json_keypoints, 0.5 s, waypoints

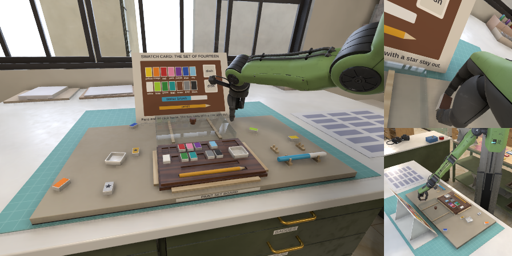R 484 -575 61, 2 -6 -100, 34 -94 6, 14, tips 15 26 124, 15 66 125, 6 44 69, -10 40 60. Camera 203 64 337, 54 -72 -44, -80 -60 1
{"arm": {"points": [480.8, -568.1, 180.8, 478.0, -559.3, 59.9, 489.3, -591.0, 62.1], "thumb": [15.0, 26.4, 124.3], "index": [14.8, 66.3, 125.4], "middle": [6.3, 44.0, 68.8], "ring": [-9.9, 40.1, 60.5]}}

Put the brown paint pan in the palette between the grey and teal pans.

{"arm": {"points": [468.6, -467.7, 209.7, 467.3, -464.5, 89.3, 477.4, -482.0, 90.5], "thumb": [16.0, 39.2, 121.3], "index": [16.4, 54.0, 122.3], "middle": [6.4, 44.0, 64.0], "ring": [-9.9, 41.2, 56.8]}}
